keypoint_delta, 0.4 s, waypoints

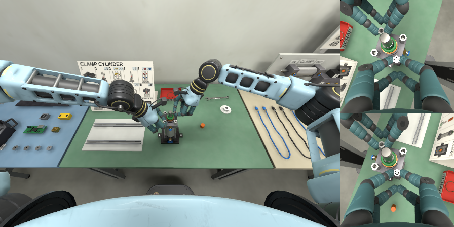R 41 431 317, -43 90 -12, -30 -1 95, 8, tips 19 -12 130, 19 11 131, -19 6 128, -19 -6 127. L -41 433 256, 42 90 13, 30 0 -95, 8, tips 19 10 130, 19 -14 130, -19 -6 128, -19 6 128. Base. Head 0 54. Camera 620, 0 81 58, 100 0 0

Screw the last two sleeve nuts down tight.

R486501528538498453500499462t500493500i500508500m500509501r500491501 L514501474499499535461499543t500508500i500493500m500490501r500510501 B500500500
